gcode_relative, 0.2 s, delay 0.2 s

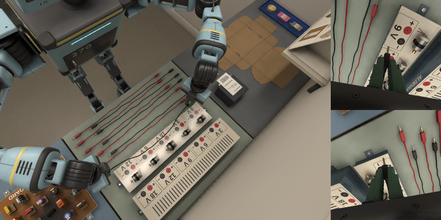R 564 -272 134, 3 18 -98, -98 17 0, 10. L 561 174 136, 4 -19 -98, 98 19 1, 10. Base. Camera 721 -186 923, -24 30 -92, 66 74 7

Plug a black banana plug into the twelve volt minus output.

T1 G91 G1 X4.8 Y0.7 Z11.0 A5.9 B-1.5 C-5.6 S0.0
T2 G91 G1 X14.0 Y-30.4 Z14.7 A-5.9 B-1.6 C5.6 S0.0
